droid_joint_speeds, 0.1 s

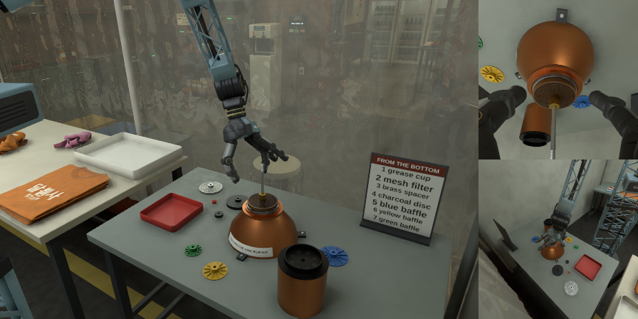R joints 42 62 7 93 -48 37 50, 547 -487 203, -24 -26 -94, 69 -72 2, 84, tips 0 -55 177, 30 123 159, 0 52 178, -30 125 157. Torso joints 788. Camera -402 -689 693, 88 22 -42, 22 -97 -3

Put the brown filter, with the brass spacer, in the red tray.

[-0.05, -0.01, -0.15, 0.05, -0.08, 0.00, 0.05, 0.32, 0.000, -0.025, 0.000, 0.000, 0.000, 0.000, 0.000, 0.027, 0.001, 0.000, 0.000, 0.000, 0.000]
